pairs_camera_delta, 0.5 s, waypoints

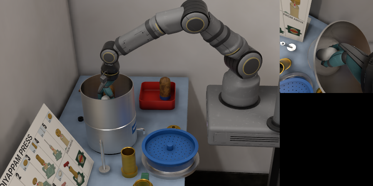R -100 47 1530, 43 87 23, -69 16 70, 51, tips 11 34 105, 20 98 100, 4 97 104. Base. Camera 1780, -5 -85 -53

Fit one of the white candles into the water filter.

position x=-24 y=+6 z=-7 rotation rx=+3.1 ry=+62.3 rz=+37.9 grip=-15 thumb thumb_x=+2 thumb_y=+24 thumb_z=-10 index index_x=-1 index_y=-9 index_z=+4 middle middle_x=+1 middle_y=-15 middle_z=+3 | base forward=+0 left=+0 turn_left=+0.0
